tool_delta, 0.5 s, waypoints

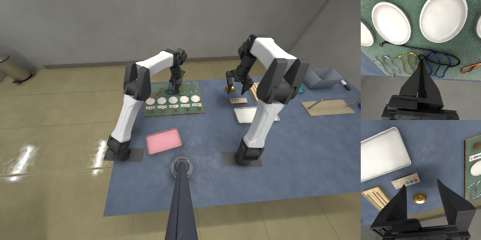R 314 510 481, -4 100 -4, -100 -4 4, 75. L -18 597 595, 14 96 26, -97 7 25, 2. Camera 620, 0 86 51, 100 0 0

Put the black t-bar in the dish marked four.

R500500500 L467426349519461512498
